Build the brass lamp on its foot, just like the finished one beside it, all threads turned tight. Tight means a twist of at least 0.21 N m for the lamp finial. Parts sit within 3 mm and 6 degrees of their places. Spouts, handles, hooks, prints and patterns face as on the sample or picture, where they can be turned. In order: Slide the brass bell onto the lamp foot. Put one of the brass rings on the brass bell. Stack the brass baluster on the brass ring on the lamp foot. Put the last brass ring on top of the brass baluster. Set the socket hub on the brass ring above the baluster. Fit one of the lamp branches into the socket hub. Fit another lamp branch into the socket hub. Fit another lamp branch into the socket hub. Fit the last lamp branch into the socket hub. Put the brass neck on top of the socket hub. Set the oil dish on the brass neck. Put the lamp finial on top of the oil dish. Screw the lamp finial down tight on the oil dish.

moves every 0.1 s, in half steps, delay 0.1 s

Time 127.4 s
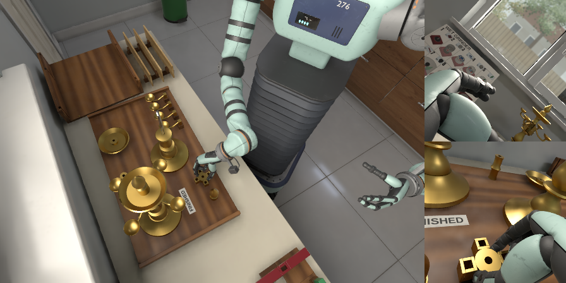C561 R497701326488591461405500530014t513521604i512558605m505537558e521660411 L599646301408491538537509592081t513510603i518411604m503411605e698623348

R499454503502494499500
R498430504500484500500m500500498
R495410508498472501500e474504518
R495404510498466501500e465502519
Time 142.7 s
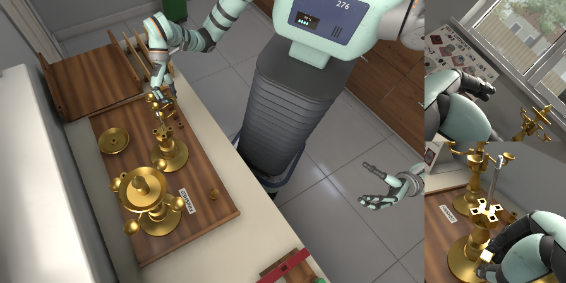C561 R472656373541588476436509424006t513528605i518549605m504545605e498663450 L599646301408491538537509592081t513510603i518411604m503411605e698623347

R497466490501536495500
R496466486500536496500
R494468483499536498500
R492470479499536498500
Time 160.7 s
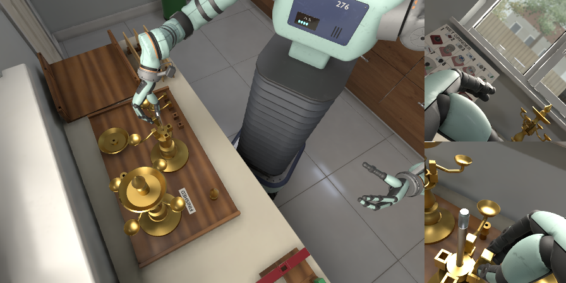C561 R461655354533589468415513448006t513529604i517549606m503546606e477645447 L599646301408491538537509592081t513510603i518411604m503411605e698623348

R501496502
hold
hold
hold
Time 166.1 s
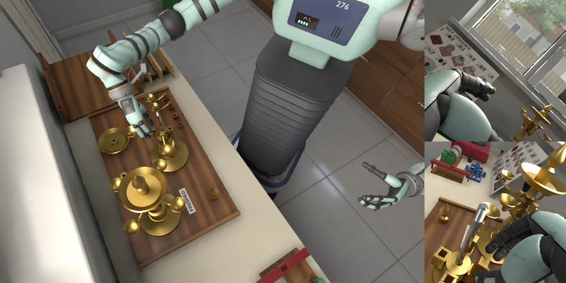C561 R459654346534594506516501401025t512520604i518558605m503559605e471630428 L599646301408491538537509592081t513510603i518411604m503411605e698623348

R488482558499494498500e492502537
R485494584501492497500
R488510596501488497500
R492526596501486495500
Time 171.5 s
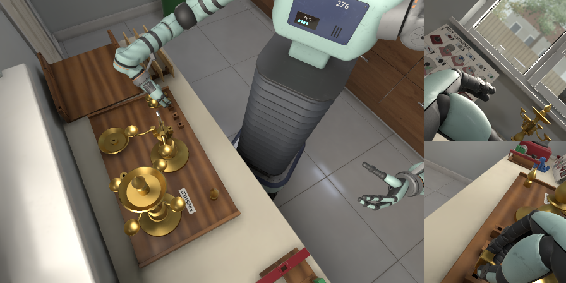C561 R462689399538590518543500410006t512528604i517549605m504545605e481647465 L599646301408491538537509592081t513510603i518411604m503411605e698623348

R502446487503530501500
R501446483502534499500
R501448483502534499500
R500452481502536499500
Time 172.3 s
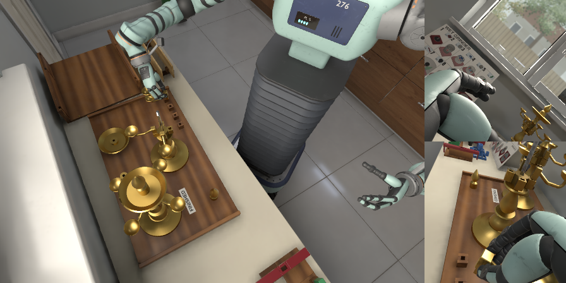C561 R463670391544590503496505400006t512528604i517549605m504545605e480642473 L599646301408491538537509592081t513510603i518411604m503411605e698623347

R500462481502536499500
R502466480503536498500
R502466480503536498500
R502466480502536499500
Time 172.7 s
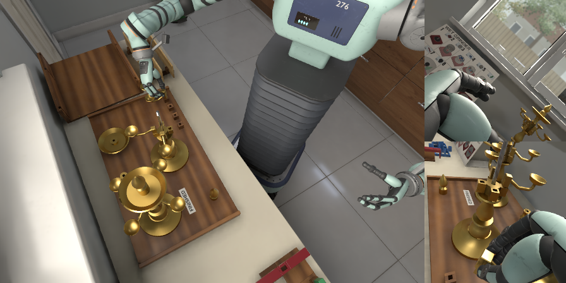C561 R463663385544589493469508405006t512528604i517549605m504545605e479641475 L599646301408491538537509592081t513510603i518411604m503411605e698623347

R504468479501536497500
R504470479501536497500t503514495i500490496e494492494
R504470479502534499500e491492489
R503470477502534496500e487488487
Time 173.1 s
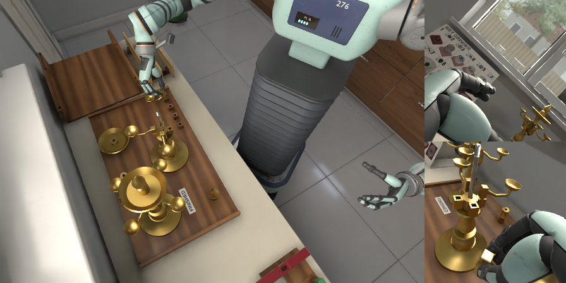C561 R463656380542589482444509417006t512528604i517549605m504545605e478638475 L599646301408491538537509592081t513510603i518411604m503411605e698623347

R503472477502536496500e485488483
R502472476501536497500
R503476475501536497500
R504476472501536497500
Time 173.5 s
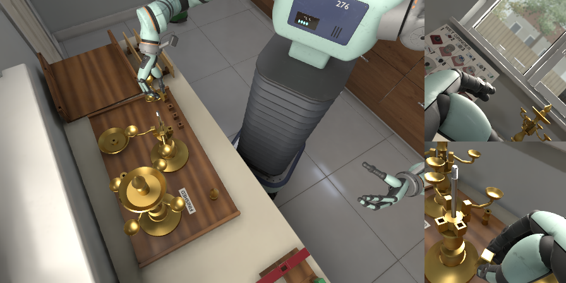C561 R463650373537588471422512438006t513529604i517549605m504545605e473634470 L599646301408491538537509592081t513510603i518411604m503411605e698623347

R505478469501536497500
R505482469501536497500
R504484467500536496500
R503490463500536496500
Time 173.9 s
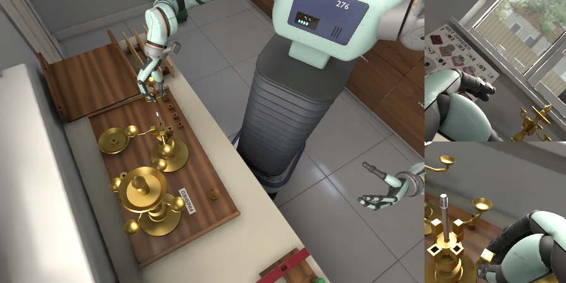C561 R464647367531588463410514459006t513529604i517549605m504545605e471632464 L599646301408491538537509592081t513510603i518411604m503411605e698623347

R505496462501536497500
R506506464501534497500
R504514467499532498500
R502520480499522498500m500497499
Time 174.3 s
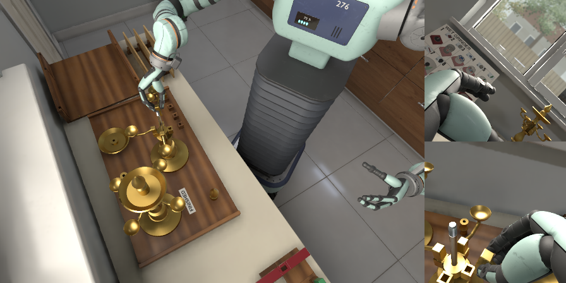C561 R464648358522587457403517484006t513529604i517549605m504545605e469632452 L599646301408491538537509592081t513510603i518411604m503411605e698623348

R503522493499512498500
R503512501
R501502502
hold
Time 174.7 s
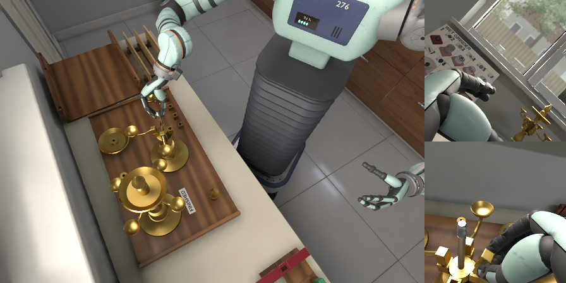C561 R464652356519587454402518492006t513529604i517549605m503546605e471635448 L599646301408491538537509592081t513510603i518411604m503411605e698623348

hold
R498500501503498498500
R498502501505496497500
R498502501
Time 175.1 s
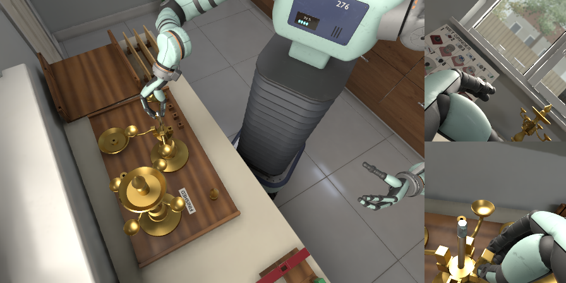C561 R464653355521587456402519491006t513529604i517549605m503546605e470634447 L599646301408491538537509592081t513510603i518411604m503411605e698623348

R497502502500496500500
R497502502500488500500
R494498501500480500500
R492498502499476498500
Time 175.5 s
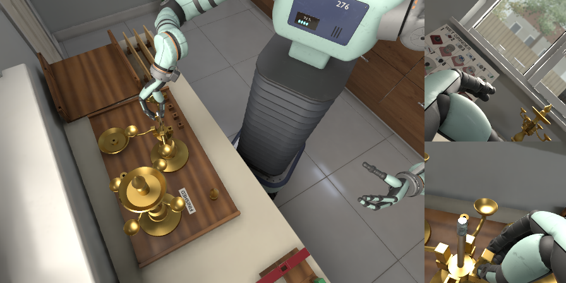C561 R463654355525588459403519482006t513529604i517549605m503546605e470634449 L599646301408491538537509592081t513510603i518411604m503411605e698623348

R491498501499476498500
R493498500499476498500
R493498500500478500500
R495498499504480502500
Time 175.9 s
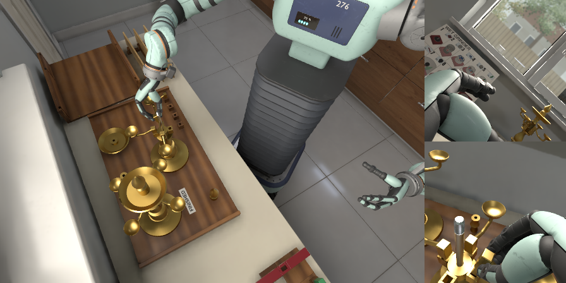C561 R462654355533587464408520465006t513529604i517549605m503546605e470633451 L599646301408491538537509592081t513510603i518411604m503411605e698623348

R498500497504482507500
R502500496505486513500e503506489
R505500497506492517500
R503500498504496514500
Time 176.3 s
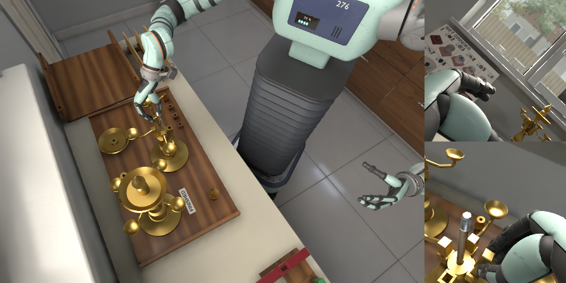C561 R462655354529591471411514456006t513529604i517549605m503546606e470634449 L599646301408491538537509592081t513510603i518411604m503411605e698623348

hold
hold
hold
Rt502513496m500495498
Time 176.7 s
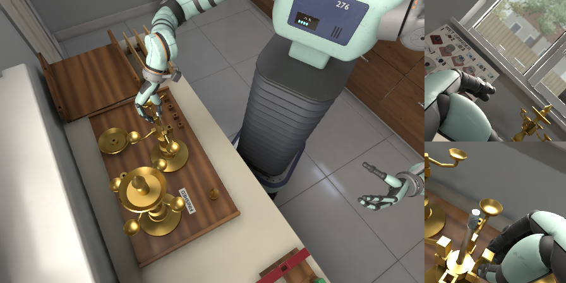C561 R462655354527592472411512456006t513529604i517549605m503546606e470634449 L599646301408491538537509592081t513510603i518411604m503411605e698623348

hold
hold
hold
hold
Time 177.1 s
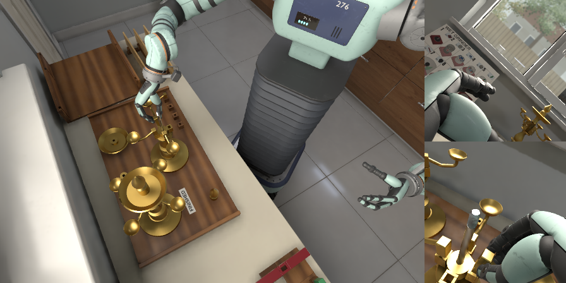C561 R462655354527592472411512456006t513529604i517549605m503545606e470634449 L599646301408491538537509592081t513510603i518411604m503411605e698623348

hold
hold
R504498502496498509500
R508502502496498516500
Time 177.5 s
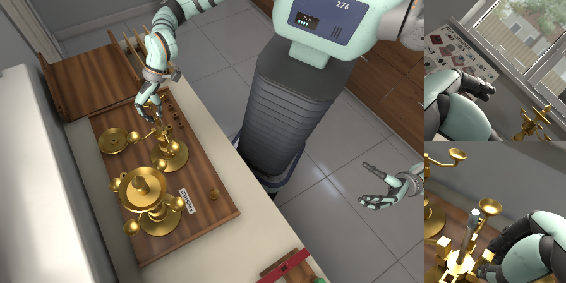C561 R462655354526592471411511456006t513529604i517549605m503545606e470634449 L599646301408491538537509592081t513510603i518411604m503411605e698623348

R508504502498498515500
R505504501503500512500
R503506501
R501506502502500503500
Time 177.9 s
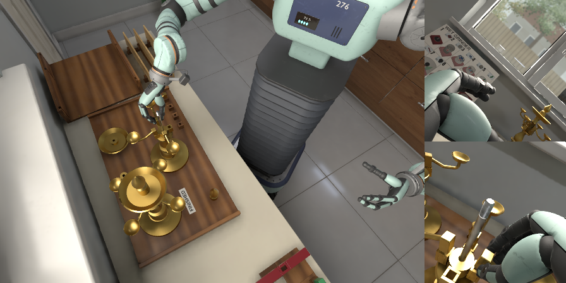C561 R463656354516594471411502455006t513529604i517549605m503545606e471636449 L599646301408491538537509592081t513510603i518411604m503411605e698623348

R501502502
R501498502500498500500
R497498499500488500500
R493496497498476501500
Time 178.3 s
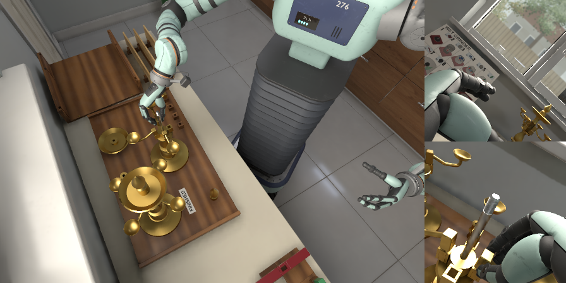C561 R463658354516595472412501453006t513528604i517549605m503545606e471636449 L599646301408491538537509592081t513510603i518411604m503411605e698623348

R493496497500468500500
R492498495500466500500
R492496495500466500500
R492496495498466501500
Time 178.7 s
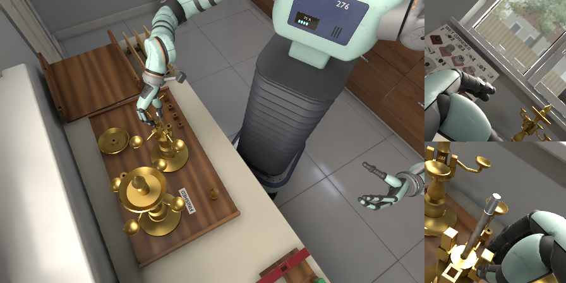C561 R462658353522595477425501433006t513528604i517549605m503545605e470634451 L599646301408491538537509592081t513510603i518411604m503411605e698623348

R494496494498464501500
R496496493500464500500
R496496493500466500500
R496496493500466500500
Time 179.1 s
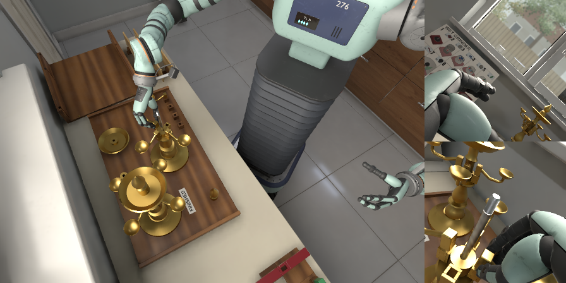C561 R461658351528595485449501414006t513528604i517549605m503545605e469631450 L599646301408491538537509592081t513510603i518411604m503411605e698623348

R498496492498466501500
R499496491498466501500
R499496491500466500500
R499498491500466500500
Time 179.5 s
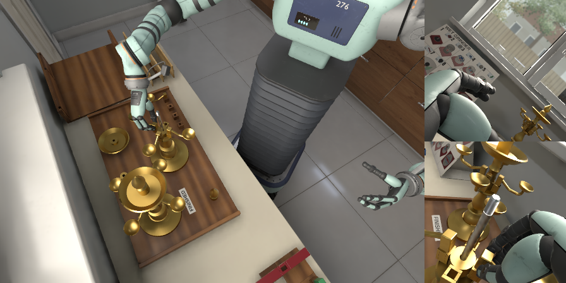C561 R460658349531595491470501405006t513528604i517549605m503545605e468631446 L599646301408491538537509592081t513510603i518411604m503411605e698623348

R500496493500466500500
R502496492500464500500
R502498492500464500500
R502498492500466500500
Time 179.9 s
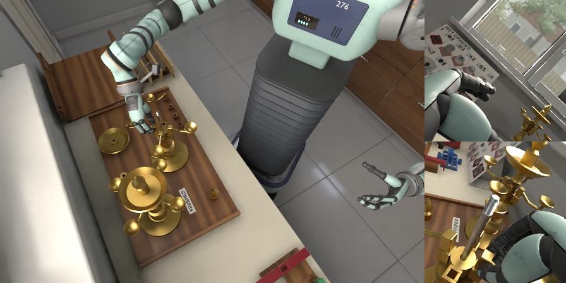C561 R460658347533594501500501400006t513528604i517549605m503545605e469629437 L599646301408491538537509592081t513510603i518411604m503411605e698623348

R502496492498468501500
R503496493498472501500
R502496496501484502500
hold
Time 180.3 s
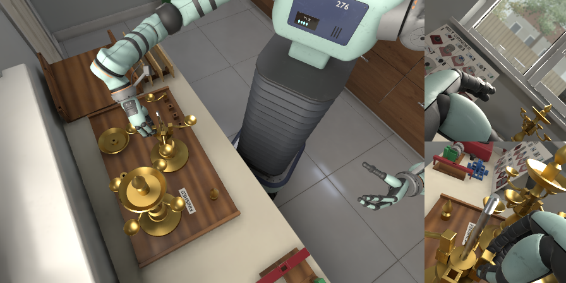C561 R460658346532595507519501402006t513528604i517549605m503545605e469628431 L599646301408491538537509592081t513510603i518411604m503411605e698623348

R502496503500500500500
R502496503
hold
Rt501510497i500493498m500497498
